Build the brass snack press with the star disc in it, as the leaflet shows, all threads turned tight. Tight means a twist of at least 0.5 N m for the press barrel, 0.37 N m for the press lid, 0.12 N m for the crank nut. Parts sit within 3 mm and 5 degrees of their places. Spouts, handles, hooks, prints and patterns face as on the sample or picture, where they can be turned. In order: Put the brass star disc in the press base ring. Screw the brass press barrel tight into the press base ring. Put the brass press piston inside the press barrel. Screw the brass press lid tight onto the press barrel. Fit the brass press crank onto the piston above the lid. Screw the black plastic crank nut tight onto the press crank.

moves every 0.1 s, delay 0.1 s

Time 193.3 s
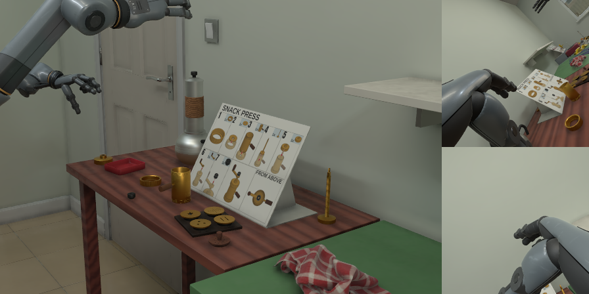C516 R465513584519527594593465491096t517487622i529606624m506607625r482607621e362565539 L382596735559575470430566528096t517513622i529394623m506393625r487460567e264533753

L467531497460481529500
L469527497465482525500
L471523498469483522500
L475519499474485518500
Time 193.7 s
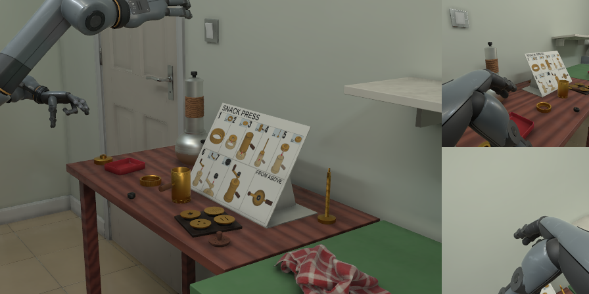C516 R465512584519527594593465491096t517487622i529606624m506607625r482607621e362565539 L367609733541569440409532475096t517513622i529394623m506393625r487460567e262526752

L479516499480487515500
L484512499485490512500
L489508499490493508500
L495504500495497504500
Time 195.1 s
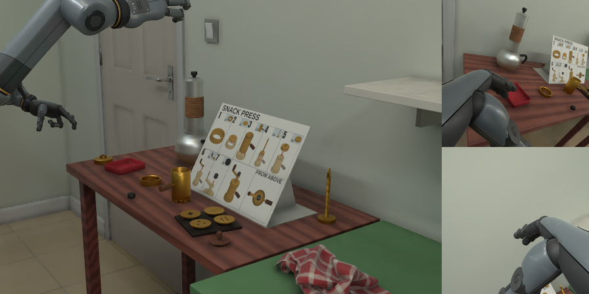C516 R465512584519527594593465491096t517487622i529606624m506607625r487550601e362565539 L358615732540557428412500452096t517513622i529394623m506393625r487460567e261522752

hold
Rr500499486
hold
hold
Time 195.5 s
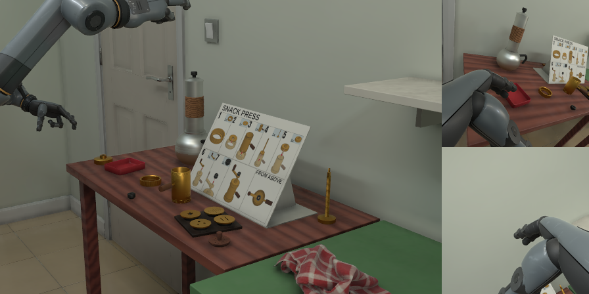C516 R465512584519527594593465491096t517487622i529606624m506607625r487540569e362565539 L358615732540557428412500452096t517513622i529394623m506393625r487460567e261522752

R501503501499500500500
R504509503497501501500
R509518506494503503500
R512527509491504504500
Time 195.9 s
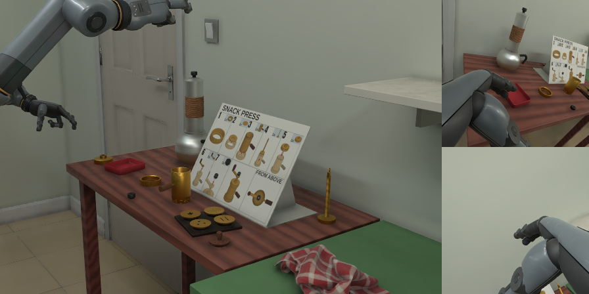C516 R466515585519530593594466492096t517487622i529606623m506607625r487540567e362565538 L358615732540557428412500452096t517513622i529394623m506393625r487460567e261522752

R514535512487504504500e499496496
R514542514484504504500
R513549516482504504500
R510555517480504503500
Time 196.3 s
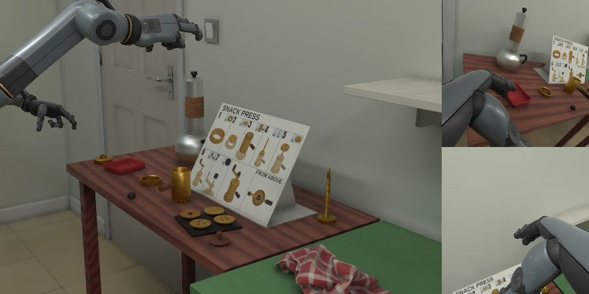C516 R472532590522550584595470492096t517487622i529606623m506607625r487540567e361563537 L358615732540557428412500452096t517513622i529394623m506393625r487460567e261522752

R505560517477503502500e495491493
R499562517475501501500e495488492
R493563518475499499500e495488492
R486563519475496498500e495489492
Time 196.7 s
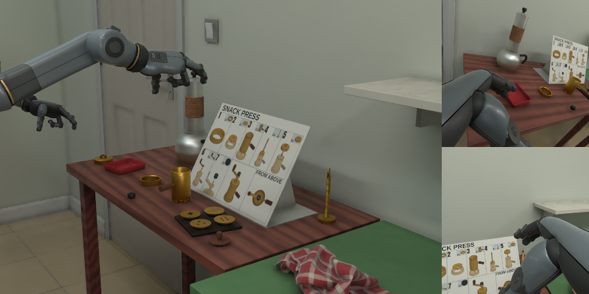C516 R474559596523576561596471500096t517487622i529606623m506607625r487540567e360559534 L358615732540557428412500452096t517513622i529394623m506393625r487460567e261522752

R479562520475493497500e495489492
R472559520476490497500e495488493
R465556521478488497500e495488493
R460551521481487496500e495488493
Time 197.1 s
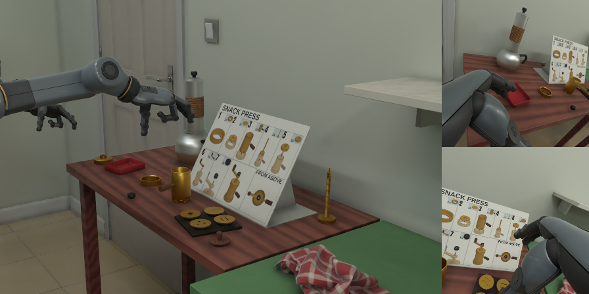C516 R464587604521592533593471522096t517487622i529606623m506607625r487540567e358554531 L358615732539557428412500452096t517513622i529394623m506393625r487460567e261522752

R456546520483485496500e495488493
R454541519485484497500e496488494
R453535517488485498500e497488495
R455530515491486499500e497489495
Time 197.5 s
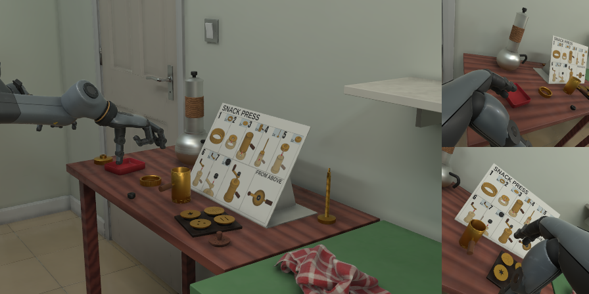C516 R445606612521597513584475548096t517487622i529606623m506607625r487540567e355550528 L358615732540557428412500452096t517513622i529394623m506393625r487460567e261522752

R459524512493487499500e498490495
R465518510495489500500e499492496
R473512507497491500500e500493497
R482508504498494500500e500495498
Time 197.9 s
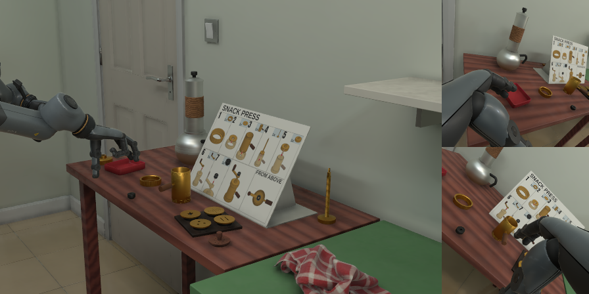C516 R428616616520598507574480564096t517487622i529606623m506607625r487540567e354546526 L358615732540557428412500452096t517513622i529394623m506393625r487460567e261522752

R491504502
R498501501
hold
hold
B502500497
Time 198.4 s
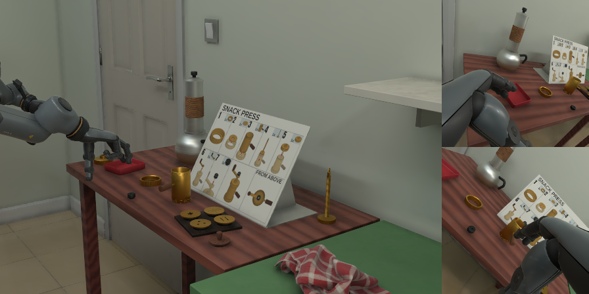C516 R424618617520598507571481567096t517487622i529606623m506607625r487540567e354545526 L358615732539557428412500452096t517513622i529394623m506393625r487460567e261522752

B510500488
B523499472
R503501500 L504501501 B535499456
B546498444
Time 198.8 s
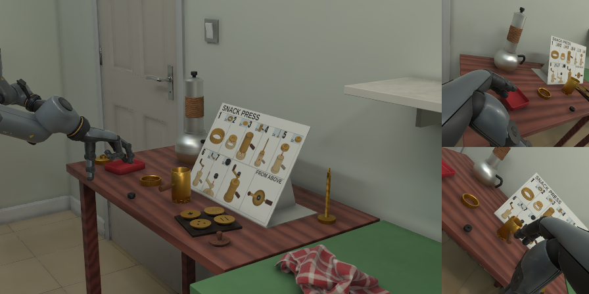C516 R426617615521598506574480565096t517487622i529606623m506607625r487540567e354545526 L364615732537557427411501455096t517513622i529394623m506393625r487460567e269522756

R504502500 B553497436
B559496428
B561496426
L500499498 B560496429
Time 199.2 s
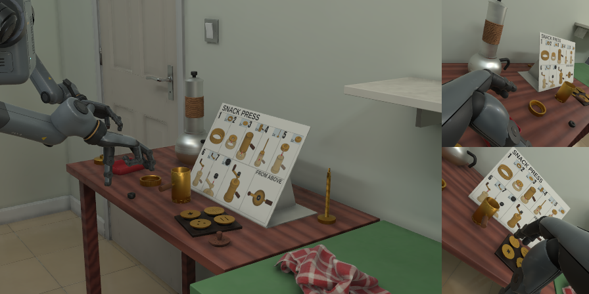C516 R444617599521598501586481548096t517487622i529606623m506607625r487540567e353545529 L409615727521557421403500475096t517513622i529394623m506393625r487460567e326522772

B556496433
B550497440
B542498452
R498499499500500500500 B531498465
